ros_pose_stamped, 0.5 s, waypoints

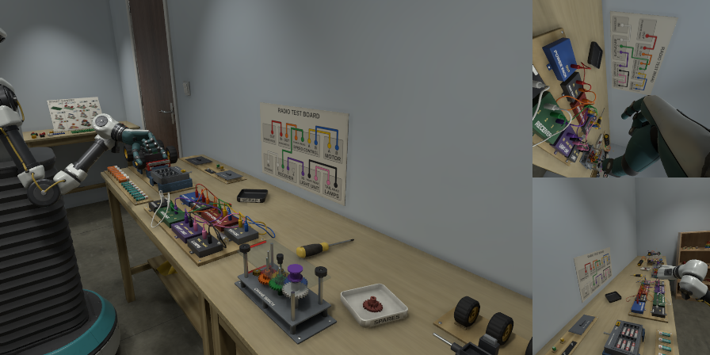R 434 -453 222, 0 -85 -53, 100 -4 8, 49, tips 16 3 125, 15 91 126, 7 43 74, -10 40 66, -22 39 59. Base. Camera 82 -1684 533, 53 79 -31, 82 -57 -3
pose: {position: {x: 0.4336, y: -0.4526, z: 0.2221}, orientation: {x: 0.645, y: 0.591, z: -0.326, w: 0.359}}
gripper: {position: 0.0490}
thumb: {thumb_x: 0.0161, thumb_y: 0.0031, thumb_z: 0.1246}
index: {index_x: 0.0148, index_y: 0.0910, index_z: 0.1256}
middle: {middle_x: 0.0066, middle_y: 0.0433, middle_z: 0.0740}
ring: {ring_x: -0.0102, ring_y: 0.0403, ring_z: 0.0661}
little: {little_x: -0.0216, little_y: 0.0390, little_z: 0.0594}
base: {forward: 0.0000, left: 0.0000, turn_left: 0.000}

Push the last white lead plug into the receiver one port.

pose: {position: {x: 0.4231, y: -0.4530, z: 0.2607}, orientation: {x: 0.693, y: 0.549, z: -0.340, w: 0.321}}
gripper: {position: 0.0496}
thumb: {thumb_x: 0.0152, thumb_y: 0.0025, thumb_z: 0.1246}
index: {index_x: 0.0148, index_y: 0.0909, index_z: 0.1257}
middle: {middle_x: 0.0066, middle_y: 0.0433, middle_z: 0.0741}
ring: {ring_x: -0.0102, ring_y: 0.0404, ring_z: 0.0663}
little: {little_x: -0.0213, little_y: 0.0390, little_z: 0.0595}
